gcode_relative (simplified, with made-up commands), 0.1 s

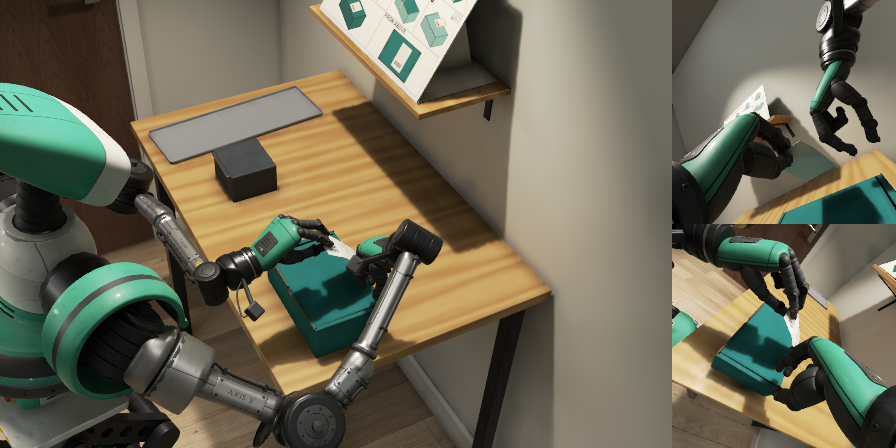R 522 -239 152, 0 1 -100, 26 97 1, 20, tips 15 29 124, 23 64 126, 6 64 125, -10 40 66, -21 39 60. L 500 -129 194, 87 -14 -47, -46 7 -89, 0, tips 15 -42 124, 23 -52 125, 7 -53 124, -10 -43 56, -22 -41 50. Base. Camera -249 -992 1255, 50 56 -66, 75 -66 2

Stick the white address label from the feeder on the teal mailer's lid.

T1 G91 G1 X0.0 Y0.0 Z0.0 A0.0 B0.0 C0.0 S20.0
T2 G91 G1 X-1.5 Y1.5 Z-13.4
